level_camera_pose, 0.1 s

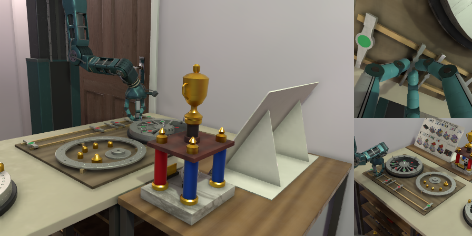R -178 322 1275, 0 100 0, -63 0 -77, 9, tips 0 -14 153, 11 6 153, -11 6 153. Base. Camera 353, 1 24 97, 100 -5 0
R455580569500600500437500423009t500500500i500500500m500500500 B500500500

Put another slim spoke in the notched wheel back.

R456573569500600500437500423000t500504498i496498498m502499499
